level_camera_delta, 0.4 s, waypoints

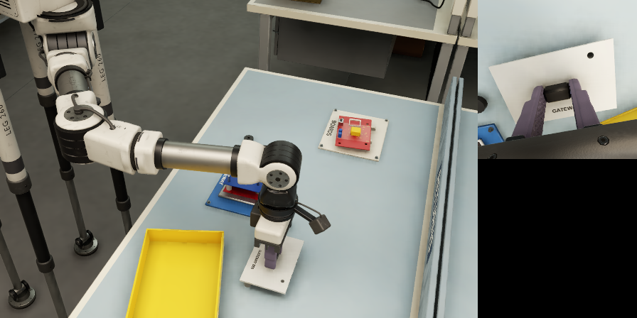R 71 799 685, 0 100 0, -34 0 -94, 29. Base. Camera 837, 0 63 77, 100 -1 0

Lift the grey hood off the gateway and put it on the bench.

R500502500500500500511 B500500500
